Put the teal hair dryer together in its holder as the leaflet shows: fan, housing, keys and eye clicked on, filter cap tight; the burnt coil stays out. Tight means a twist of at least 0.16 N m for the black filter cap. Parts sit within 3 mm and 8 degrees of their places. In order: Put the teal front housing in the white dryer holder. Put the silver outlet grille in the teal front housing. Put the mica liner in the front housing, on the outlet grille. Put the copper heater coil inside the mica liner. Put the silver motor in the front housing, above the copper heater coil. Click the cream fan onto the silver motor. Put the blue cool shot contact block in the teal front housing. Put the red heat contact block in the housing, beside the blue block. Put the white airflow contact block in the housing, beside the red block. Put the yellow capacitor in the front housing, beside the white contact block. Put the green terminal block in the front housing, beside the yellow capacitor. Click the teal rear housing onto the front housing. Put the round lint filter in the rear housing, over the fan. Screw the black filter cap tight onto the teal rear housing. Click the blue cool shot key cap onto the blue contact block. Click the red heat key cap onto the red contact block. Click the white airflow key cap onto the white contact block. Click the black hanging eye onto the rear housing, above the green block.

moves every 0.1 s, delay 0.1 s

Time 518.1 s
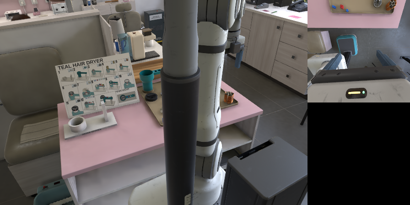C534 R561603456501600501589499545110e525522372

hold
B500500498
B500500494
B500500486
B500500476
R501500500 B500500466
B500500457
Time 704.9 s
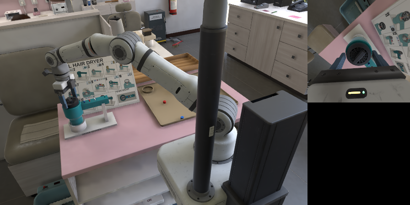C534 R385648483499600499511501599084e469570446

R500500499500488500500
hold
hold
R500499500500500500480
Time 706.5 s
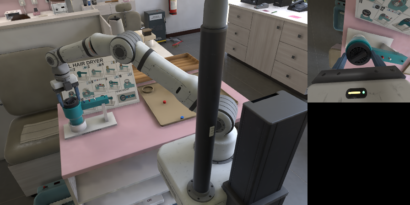C534 R385648483499600500588501547073e469569446

R501502501501554499500
R501502501501554499500
R501502500501554498500
R501502500501554498500
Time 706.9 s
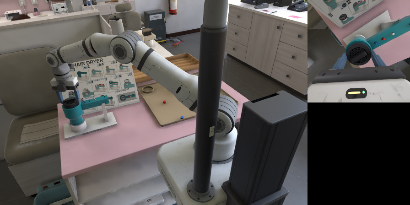C534 R385648483498600500598502482073e469569446

R501502500500554498500
R501502500500553498500
R501502500500542498500
R501502500500528498500
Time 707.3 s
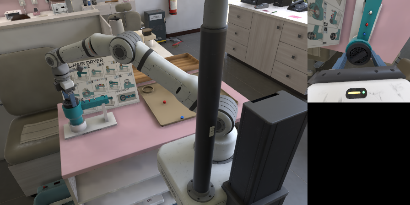C534 R385648483499600501555501417073e469570446

R501502499500519499500
R501502499499517499500
R501502499499517499500
R501502500499516499500
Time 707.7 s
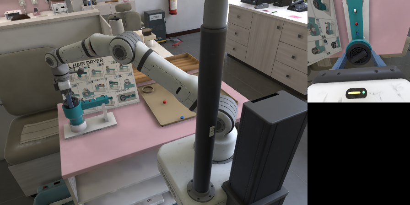C534 R385648483500600501532501405073e469570446

R501502499499511499500
hold
hold
R501502499499501499500
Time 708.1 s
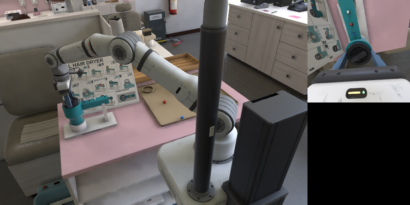C534 R385648483500600501523501403073e469570446

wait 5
R501501499499500499500
R501500499499500499510
hold
hold
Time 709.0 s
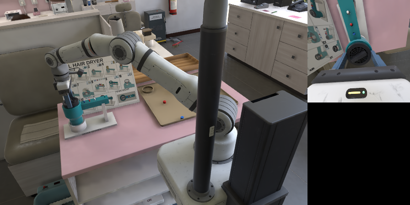C534 R386648483500600501522501403074e469570446

hold
R500498500
R500490500
R502480500500499500500
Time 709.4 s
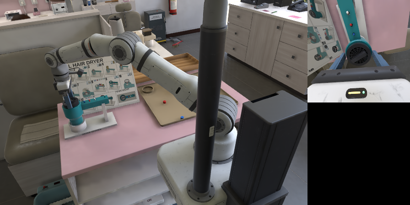C534 R386648483501600501522500402083e468570446

R513469501500493500500
R527467501500487500500
R543479502500483500500
R554497502500481500460
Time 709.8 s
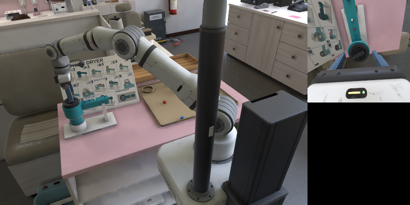C534 R391637484500600501531501405083e474562445

R559510502499481500460
R559514502499481500460
R558515502500480500460
R557515502500480500462
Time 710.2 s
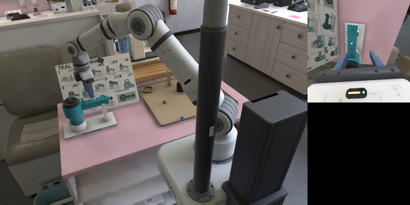C534 R414639486500600500555501417063e489547443

R557514501500480500500
R558514502499481499500
R558515502499481499500
R558515502500480500500
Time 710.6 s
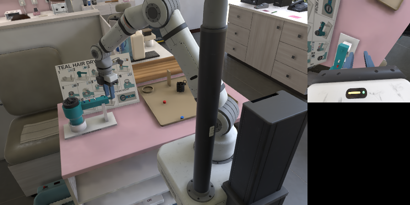C534 R440646488500600500579500438025e505537442

R558515502500480500500
R558514502500480499500
R557515502500480499500
R557515502500480500500
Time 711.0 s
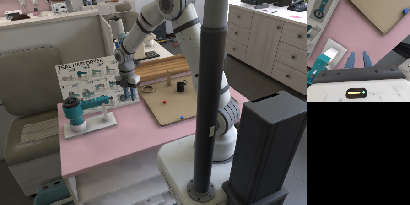C534 R461652489499600500592501460025e513533442

R558515502500481500500
R558515502500481500500
R557515502500480499500
R557515502500480499500
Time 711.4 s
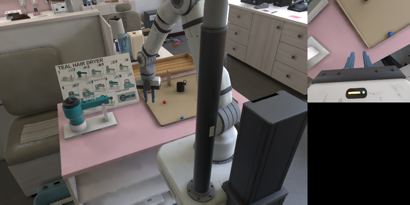C534 R488659491499600500600501490025e525530443

R557516502500480499500
R556519502500480500500
R551525502500480500500
R544529502500482499500
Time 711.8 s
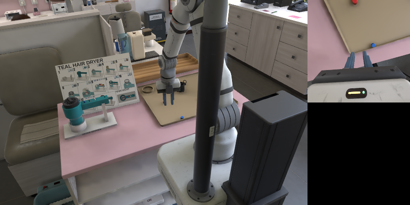C534 R508665493499600500599501515025e531530446

R531529502500487499500
R518526501500493499500
R507519501500497499500
R502512501
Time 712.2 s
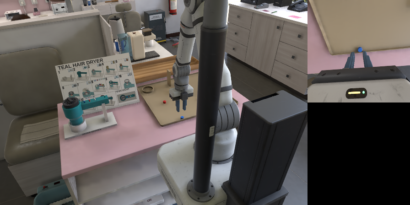C534 R522678494500600500594500534025e533535458

hold
hold
R500500500
hold
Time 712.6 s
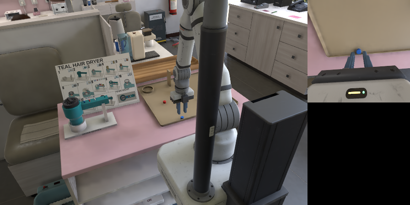C534 R523680494500600500594500535025e533536459

hold
hold
R500505500
R500512500500499500500
R500517500
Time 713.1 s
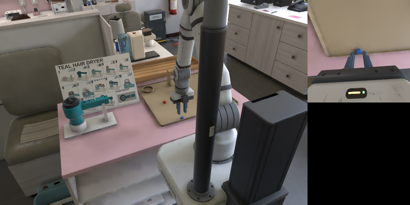C534 R523681494500600500594500535025e532536460

R500518500500499500500
R500514500
R500509500
R500504500
